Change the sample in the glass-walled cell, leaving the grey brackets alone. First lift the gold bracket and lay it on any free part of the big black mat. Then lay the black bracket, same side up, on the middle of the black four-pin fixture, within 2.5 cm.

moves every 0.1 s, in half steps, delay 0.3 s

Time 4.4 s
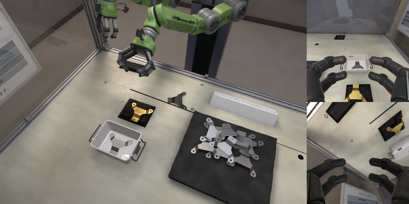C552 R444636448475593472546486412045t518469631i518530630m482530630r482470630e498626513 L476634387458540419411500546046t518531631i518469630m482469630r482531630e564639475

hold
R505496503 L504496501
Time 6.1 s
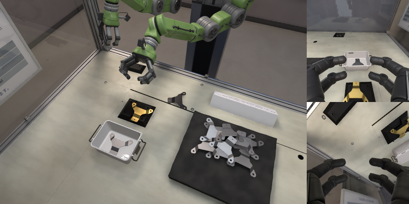C552 R445648448475593472546486412045t518469630i518530630m482530630r482470630e499635514 L477646386457539419411500546046t518531631i518469630m482469630r482531630e564649475

R502546502e497548496 L502544502e498546498
R502544502e497546496 L502544502e498544498
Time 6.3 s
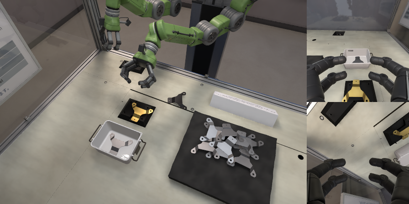C552 R445653448475593472546486412045t518469630i518530630m482530630r482470630e499641514 L477651386457539418411500546046t518531631i518469630m482469630r482531630e564655475

R502540502e497542496 L502540502e498542498
R504540501e500542498 L504540501e498542498
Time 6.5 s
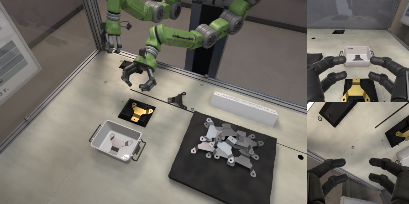C552 R445659448475593472546486412045t518469630i518530630m482530630r482470630e499646514 L477656386457539418411500546046t518531631i518469630m482469630r482531630e564660475

R504542501e500544498 L504542501e498542498
R502542502e497544496 L504542501e498542498
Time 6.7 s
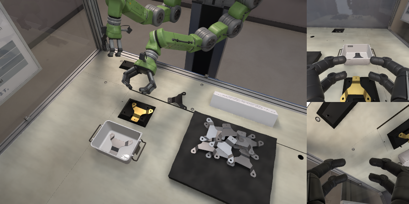C552 R445662448475593472546486412045t518469630i518530630m482530630r482470630e499651514 L477660386457539418411500546046t518531631i518469630m482469630r482531630e564665475

R502542502e497544496 L502542502e498542498
R502540502e499542496 L502540500e498542498
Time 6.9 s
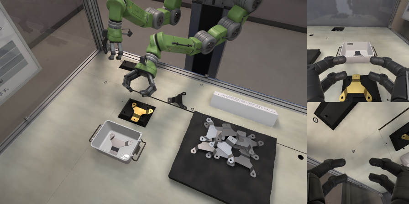C552 R445668448475593472546486412045t518469630i518530630m482530630r482470630e499655514 L477665386457539418411500546046t518531631i518469630m482469630r482531630e564669475

R502538502e499540496 L502538500e498540498
R502530502e497534496 L504532501e497536496
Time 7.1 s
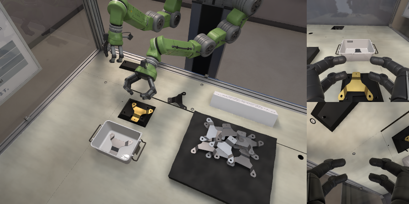C552 R445673448475593472546486412045t518469630i518530630m482530630r482470630e499660514 L477670387457539418411500546046t518531631i518469630m482469630r482531630e564674475

R504520501e497524496 L502520502e495526497
hold
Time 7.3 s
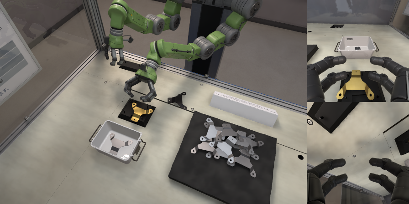C552 R445677448475593472546486412045t518469630i518530630m482530630r482470630e499665514 L477675386457539418411500546046t518531631i518469630m482469630r482531630e564679475

hold
L504498501
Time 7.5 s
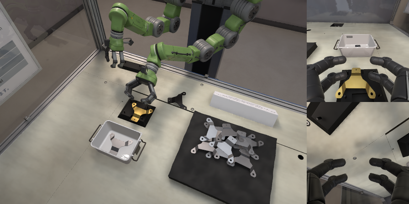C552 R445680448475593472546486412045t518469630i518530630m482530630r482470630e499669514 L477678386457539418411500546046t518531631i518469630m482469630r482531630e564683475

hold
hold
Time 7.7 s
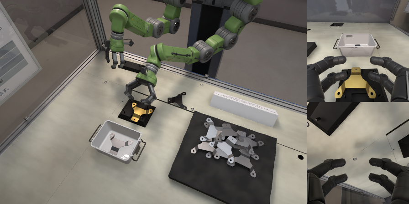C552 R445681448475593472546486412045t518469630i518530630m482530630r482470630e499670514 L477678386457539418411500546046t518531631i518469630m482469630r482531630e564684475

L498512486
R502498500 L494528471500498500500
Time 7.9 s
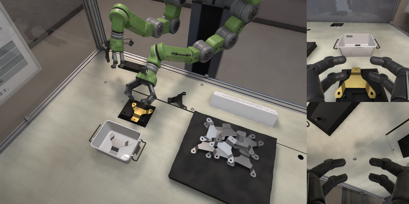C552 R445681449475593472546486412045t518469630i518530630m482530630r482470630e499670514 L477678386457539418411500547046t518531631i518469630m482469630r482531630e564684475

L493544465
L494552471
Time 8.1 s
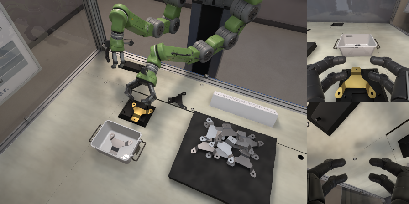C552 R445681448475593472546486412045t518469630i518530630m482530630r482470630e499670514 L477678386457539418411500547046t518531631i518469630m482469630r482531630e564684475

L498552484
L501544496
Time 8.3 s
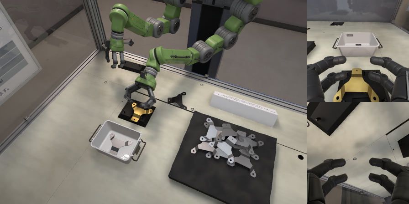C552 R445681448475593472546486412045t518469630i518530630m482530630r482470630e499670513 L476681383458539418411500546046t518531631i518469630m482469630r482531630e563684474

L504532501
L505522503
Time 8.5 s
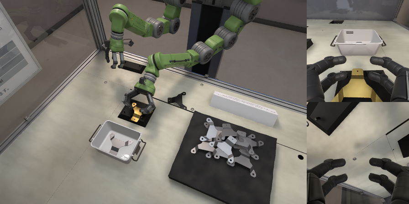C552 R445681448475593472546486412045t518469630i518530630m482530630r482470630e499670513 L475688379458540418411501546046t518531631i518469630m482469630r482531630e563684472

L502510502
hold
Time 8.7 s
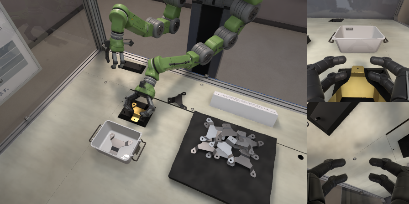C552 R445681448475593472546486412045t518469630i518530630m482530630r482470630e499670513 L474693379458539418411500546046t518531631i518469630m482469630r482531630e563686472

hold
Lt500499500i500503500m500503500r500498500
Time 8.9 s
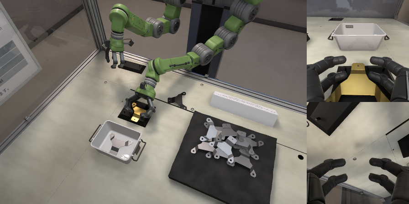C552 R445681448475593472546486412045t518469630i518530630m482530630r482470630e499670513 L475695379458539418411500546046t518531631i518469630m482469630r482531630e564687473

Lt500493500i500508500m500508500r500492500
Lt500489500i500512500m500512500r500488500
Lt500488500i500512500m500512500r500488500
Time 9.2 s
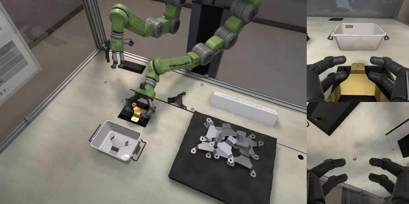C552 R445681448475593472546486412045t518469630i518530630m482530630r482470630e499670513 L475695379458539418411500546046t518531631i518469630m482469630r482531630e564687473

Lt500492500i500505500m500499500r500501500
Lt500498500i500502500m500501499r500500499
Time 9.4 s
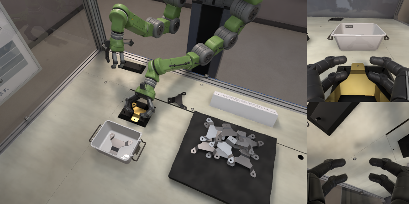C552 R445681448475593472546486412045t518469630i518530630m482530630r482470630e499670513 L474695379458539418411500546041t518529631i518472630m482472630r482529630e564687473

Lt500504498i500506497m500509496r500491496
Lt500497495i500516491m500520490r500480491
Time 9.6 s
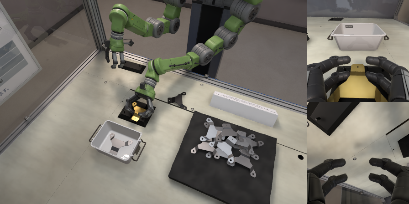C552 R445681448475593472546486412045t518469630i518530630m482530630r482470630e499670513 L474695379458539418411500546025t518521631i518480631m482477631r482523631e564687473

Lt500489492i500524484m500528483r500472484
Lt500487492i500520486m500529481r500471481
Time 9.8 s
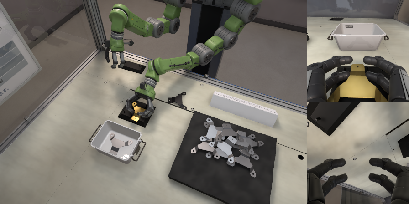C552 R445681448475593472546486412045t518469630i518530630m482530630r482470630e499670513 L475695379458539418411500546020t518517631i518482631m482476631r482524631e564687473

Lt500493497i500509495m500528483r500472483
Lt500498500i500502501m500525486r500475486
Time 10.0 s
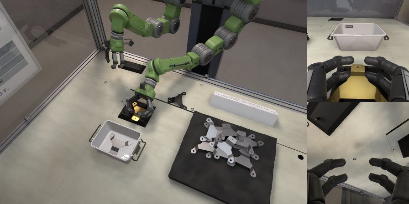C552 R445681448475593472546486412045t518469630i518530630m482530630r482470630e499670513 L474695379458539418411500546016t518519629i518488627m482478630r482523630e564687473

Lt500502502i500498503m500520490r500480490
Lt500506502i500493504m500514494r500486494
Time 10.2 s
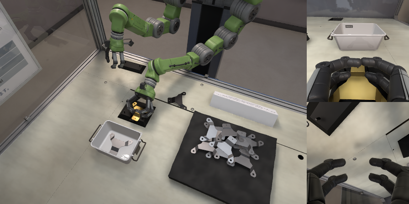C552 R445681448475593472546486412045t518469630i518530630m482530630r482470630e499670513 L474695379458539418411500546000t518512624i518499620m482478630r482522630e564687473

Lt500509503i500488506m500508497r500492497
L504496501t500505501i500494503m500512495r500487495
L504490501t500500499i500500499m500515494r500485494
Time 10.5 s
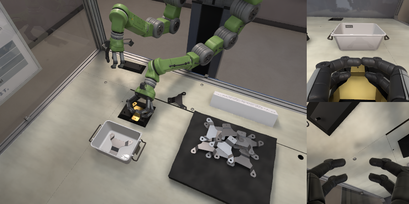C552 R445681448475593472546486412045t518469630i518530630m482530630r482470630e499670513 L474695379458539418411500546000t518513626i518498623m482478630r482522630e564687473

L502480500t500495498i500506496m500518492r500482492
L502468500t500495498i500507496m500520490r500480490
